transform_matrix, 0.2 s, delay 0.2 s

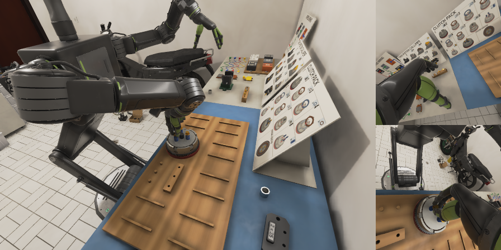R 437 -107 105, 1 -1 -100, -71 70 -1, 4, tips 14 36 124, 25 55 125, 5 56 125, -10 43 56, -22 42 51. L 495 292 317, 0 0 -100, -100 0 0, 96, tips 15 12 123, 21 -106 124, 4 -106 125, -13 -107 122, -28 -104 102. Base. Camera 624 -566 505, -23 77 -60, 97 24 -7
right matrix: -0.700 -0.714 0.007 0.437 -0.714 0.700 -0.012 -0.107 0.003 -0.013 -1.000 0.105; gripper: 0.004; thumb: 0.014 0.036 0.124; index: 0.025 0.055 0.125; middle: 0.005 0.056 0.125; ring: -0.010 0.043 0.056; little: -0.022 0.042 0.051
left matrix: 0.000 -1.000 -0.002 0.495 -1.000 0.000 -0.001 0.292 0.001 0.002 -1.000 0.317; gripper: 0.096; thumb: 0.015 0.012 0.123; index: 0.021 -0.106 0.124; middle: 0.004 -0.106 0.125; ring: -0.013 -0.107 0.122; little: -0.028 -0.104 0.102
base: 0.000 0.000 0.000

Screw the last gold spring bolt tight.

right matrix: -1.000 0.021 0.014 0.435 0.021 1.000 0.001 -0.109 -0.014 0.001 -1.000 0.104; gripper: 0.000; thumb: 0.020 0.054 0.118; index: 0.022 0.046 0.123; middle: 0.005 0.050 0.121; ring: -0.011 0.043 0.055
left matrix: 0.000 -1.000 -0.003 0.495 -1.000 0.000 -0.001 0.292 0.001 0.003 -1.000 0.317
